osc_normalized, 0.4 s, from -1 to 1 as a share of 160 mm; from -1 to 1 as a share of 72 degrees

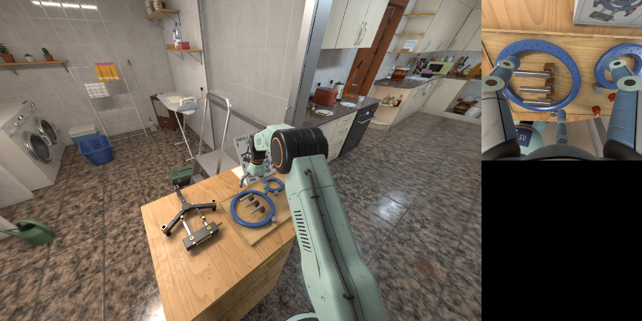R 579 -147 104, -1 1 -100, -29 -96 -1, 136, tips 0 -77 146, 66 38 147, -65 38 147. Base. Camera 50 174 713, 74 -33 -59, -41 -91 0

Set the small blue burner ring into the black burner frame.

[0.114, -0.621, -0.046, 0.000, 0.000, 0.000, -0.92, 0.000, 0.000, 0.000, 0.000, 0.000, 0.000, 0.000, 0.000, 0.000, 0.000, 0.000, 0.000]
